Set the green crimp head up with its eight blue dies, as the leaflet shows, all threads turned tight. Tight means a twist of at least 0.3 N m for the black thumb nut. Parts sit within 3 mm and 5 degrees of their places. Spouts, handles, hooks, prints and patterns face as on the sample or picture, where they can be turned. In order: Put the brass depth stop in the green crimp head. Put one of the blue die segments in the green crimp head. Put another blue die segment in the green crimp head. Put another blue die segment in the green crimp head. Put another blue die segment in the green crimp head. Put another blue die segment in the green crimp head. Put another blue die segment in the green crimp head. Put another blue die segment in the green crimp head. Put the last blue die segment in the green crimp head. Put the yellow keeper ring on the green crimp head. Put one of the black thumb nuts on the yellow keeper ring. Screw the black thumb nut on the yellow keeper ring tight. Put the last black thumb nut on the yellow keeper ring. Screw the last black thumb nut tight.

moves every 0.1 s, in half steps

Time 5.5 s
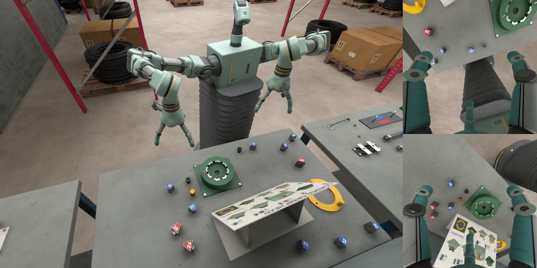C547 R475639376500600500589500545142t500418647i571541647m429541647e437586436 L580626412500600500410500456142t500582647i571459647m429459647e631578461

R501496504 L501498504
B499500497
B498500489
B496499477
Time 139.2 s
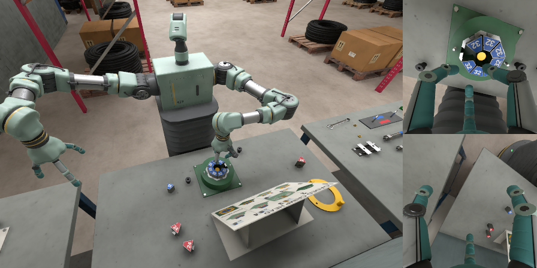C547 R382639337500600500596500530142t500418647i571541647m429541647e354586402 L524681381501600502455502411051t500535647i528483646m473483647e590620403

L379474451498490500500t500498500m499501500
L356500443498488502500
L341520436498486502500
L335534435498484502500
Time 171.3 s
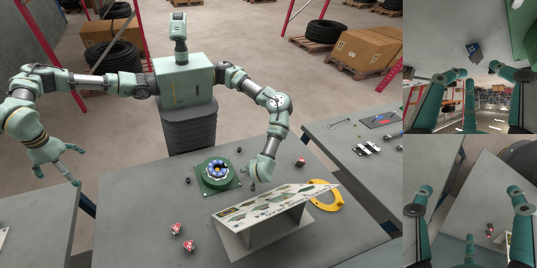C547 R382639337500600500596500530142t500418647i571541647m429541647e354586402 L569696376518576562406531489035t500549647i511493647m488493647e581615397

hold
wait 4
L503500505
L505504505500498500500
L507514505
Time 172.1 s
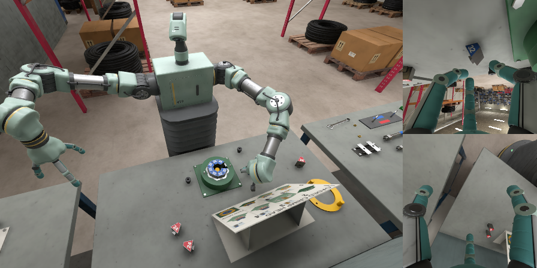C547 R382639337500600500596500530142t500418647i571541647m429541647e354586402 L569696377518576562406531489033t500549647i510494647m490494647e581615397

L507524505
L505534505500498500500
L504540503
L502540502
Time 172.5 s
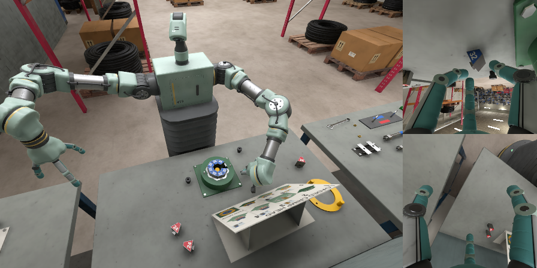C547 R382639337500600500596500530142t500418647i571541647m429541647e354586402 L570701377518576562406532488033t500549647i510494647m490494647e581619397

L501538504
L499530504
L497522504
L498514502
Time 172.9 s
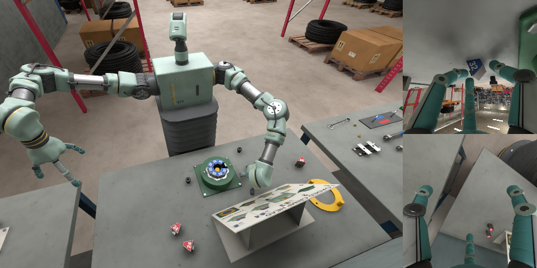C547 R382639337500600500596500530142t500418647i571541647m429541647e354586402 L570706377518576562406532488033t500549647i510494647m490494647e580623396

L498508502
hold
hold
hold
Lt500490500
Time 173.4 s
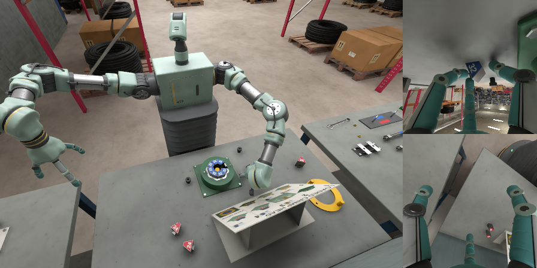C547 R382639337500600500596500530142t500418647i571541647m429541647e354586402 L569707377518576562406531488032t500548647i510494647m490494647e580624396

Lt500485501
hold
Lt500492500
Lt500495500
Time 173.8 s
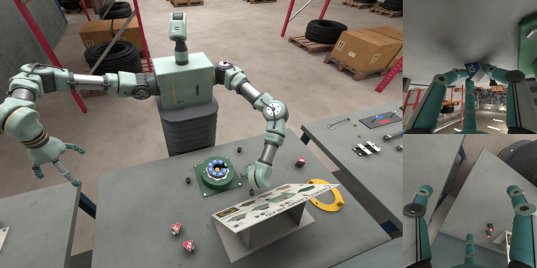C547 R382639337500600500596500530142t500418647i571541647m429541647e354586402 L570707377518576562406532488023t500535648i510494647m490494647e580624396

Lt500493499
Lt500491499i500501499
Lt500491499i501502499m500501500
Li500504499m500502500
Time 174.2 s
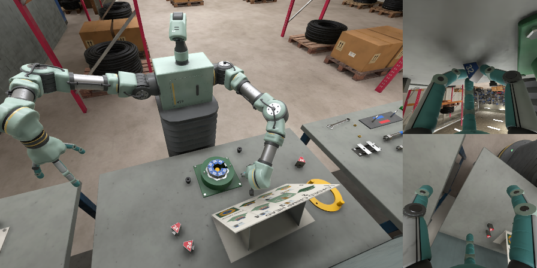C547 R382639337500600500596500530142t500418647i571541647m429541647e354586402 L569707377518576562406532488022t500531648i511492647m490492647e580624396

Li500506499m499504500
Li499508498m499506499
Li498509497m498508498
Li497510497m498509498
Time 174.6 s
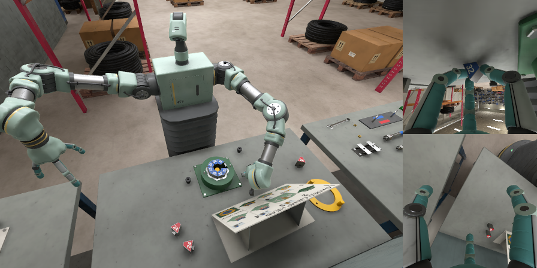C547 R382639337500600500596500530142t500418647i571541647m429541647e354586402 L570707377518576562406532488021t500531649i511493647m490493647e580624396

hold
Lt500510499i500500501m501499500
Lt500512499
Lt500511498i502499501m503496501
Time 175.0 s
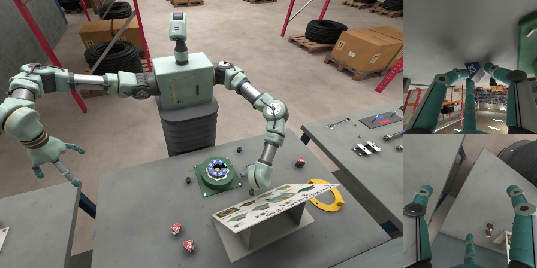C547 R382639337500600500596500530142t500418647i571541647m429541647e354586402 L570707377518576562406531488027t500541648i510494647m490494646e580624396

Lt500508499i501499500m501498501
Lt500501500m500500501
Lt500495500i500500499m499502499
Lt500489500m499502499
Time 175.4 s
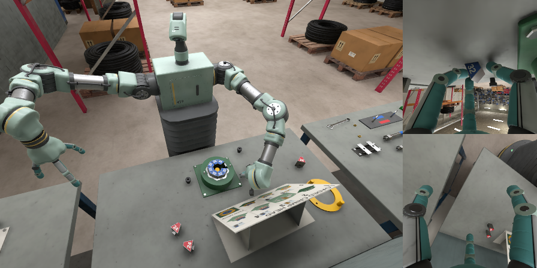C547 R382639337500600500596500530142t500418647i571541647m429541647e354586402 L569707377518576562406532488028t500542647i511494647m490494647e580624396

Lt500491500
Lt500496500
Lt500501500
Lt500502499
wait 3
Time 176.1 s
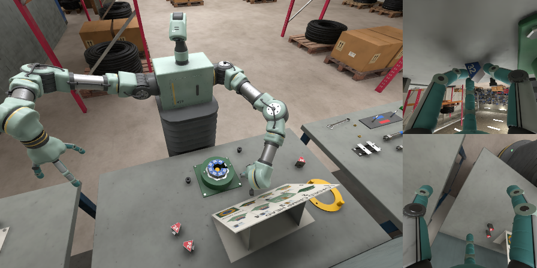C547 R382639337500600500596500530142t500418647i571541647m429541647e354586402 L570707377518576562406532488025t500537647i510494646m490494646e580624396

hold
L501498504501502496500t500499500
L499498504503506492500
L499500504504508489500
L499500504504508489500t500499500
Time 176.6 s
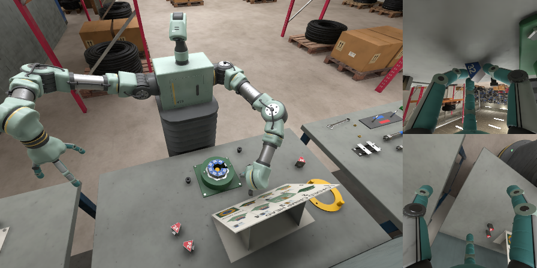C547 R382639337500600500596500530142t500418647i571541647m429541647e354586402 L570707377522575563407535491024t500536646i510494646m490494646e578624395

L501500504504506491500
hold
L501498504500502498500
Lt500499500
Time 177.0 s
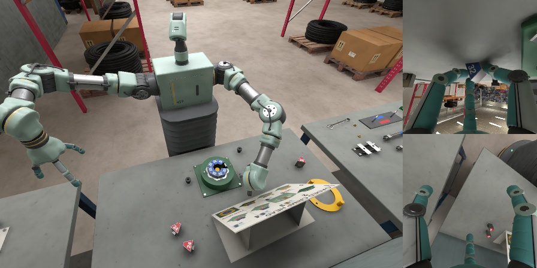C547 R382639337500600500596500530142t500418647i571541647m429541647e354586402 L570708377526573563408538493024t500536646i510494646m490494646e576624394

Lt500498500
Lt500497500
Lt500497500
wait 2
L501498504t500499499
Li499501501m500500501
